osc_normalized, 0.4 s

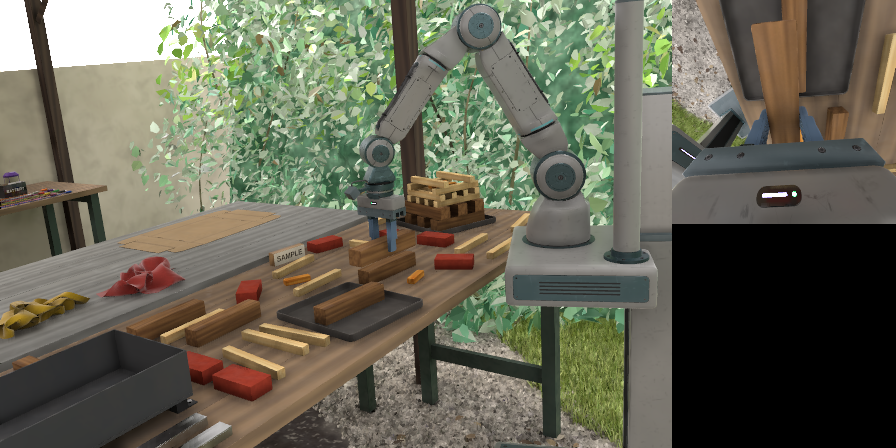R 454 134 144, 0 -1 -100, 89 -46 1, 40. Base. Camera 65 1641 585, 31 -92 -24, -95 -29 -9

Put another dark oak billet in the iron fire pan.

[-0.124, 0.267, -0.089, 0.007, -0.001, -0.010, 0.46, 0.000, 0.000, 0.000]
